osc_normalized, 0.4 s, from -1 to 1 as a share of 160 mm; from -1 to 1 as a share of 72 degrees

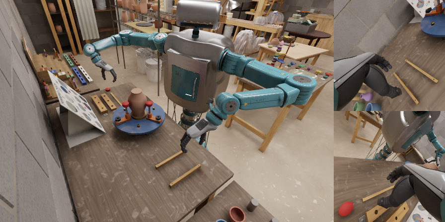R 337 -503 137, 0 1 -100, -39 92 1, 61, tips 15 9 124, 24 85 125, 7 85 126. L 477 300 172, 0 -1 -100, -92 39 0, 64, tips 15 -7 124, 24 -86 126, 6 -86 126. Base. Camera 910 509 706, -61 -50 -61, -65 76 3

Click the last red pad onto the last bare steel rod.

[-0.055, -0.394, -0.307, -0.002, -0.001, 0.157, -0.29, 0.000, 0.000, 0.000, 0.000, 0.000, 0.000, 0.000, 0.000, 0.000, 0.000, 0.000, 0.000, 0.000, 0.000, 0.000, -0.33, 0.000, 0.000, 0.000, 0.000, 0.000, 0.000, 0.000, 0.000, 0.000, 0.000, 0.000, 0.000]
